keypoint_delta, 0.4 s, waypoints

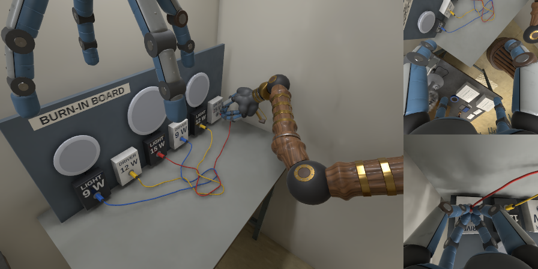R 120 539 887, -63 67 39, -78 -52 -35, 8, tips 0 -16 178, 15 5 178, 0 11 175, -10 -2 175. L -100 115 279, 0 100 0, 73 0 69, 195, tips 0 110 179, 110 0 179, 0 -110 179, -110 0 179. Camera 616, 1 60 80, 100 -2 0

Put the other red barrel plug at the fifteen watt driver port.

R499511500494497498506505503t500506497i490495495m500496498r504502498 L500500500500500500500500500
